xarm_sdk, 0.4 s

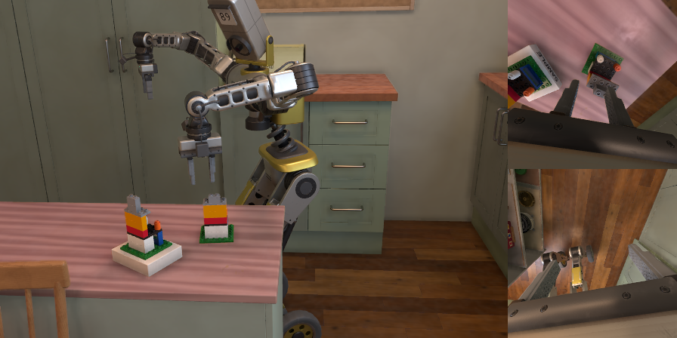R 389 -309 254, 0 0 -100, 0 -100 0, 110. L 356 482 178, -1 0 -100, -100 5 1, 42. Base. Camera 634 1824 725, -28 -89 -36, -95 31 -3
right.set_servo_cartesian([388.6, -308.9, 254.3, 180.0, -0.1, 0.0])
right.set_gripper_position(850)
left.set_servo_cartesian([356.4, 482.0, 178.3, 179.7, 0.2, -92.9])
left.set_gripper_position(328)
base.move(0.0, 0.0, 0.0)

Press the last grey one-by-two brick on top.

right.set_servo_cartesian([388.6, -309.0, 253.8, 180.0, 0.0, 0.0])
left.set_servo_cartesian([388.7, 445.8, 162.3, 179.8, 0.0, -76.0])
left.set_gripper_position(351)
